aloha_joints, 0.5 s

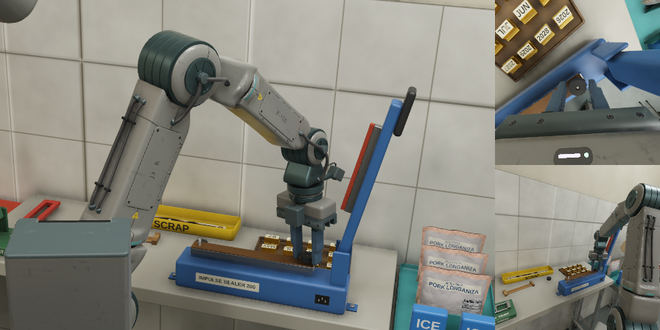R joints 61 18 7 110 -10 49 2, 312 -391 943, -4 -10 -99, -77 -64 9, 36. Torso joints 449. Base. Camera -885 -93 1602, 92 -13 -36, -12 -99 5
[1.062, 0.310, 0.128, 1.922, -0.170, 0.861, 0.041, 0.33, 0.449, 0.000, 0.000, 0.000]

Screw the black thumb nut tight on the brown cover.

[1.116, 0.311, 0.193, 1.923, -0.198, 0.865, -0.367, 0.00, 0.449, 0.000, 0.000, 0.000]
